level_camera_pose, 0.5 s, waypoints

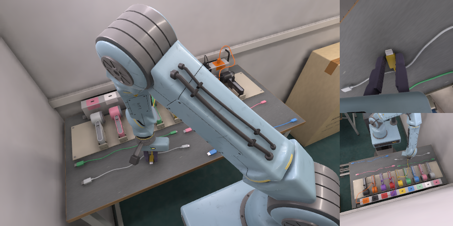R -125 624 354, -2 97 -24, -100 0 6, 20. Base. Camera 640, -6 73 68, 100 8 0
R469656339498597476400500506020 B500500500

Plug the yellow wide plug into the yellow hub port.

R468656342496567426400500506020
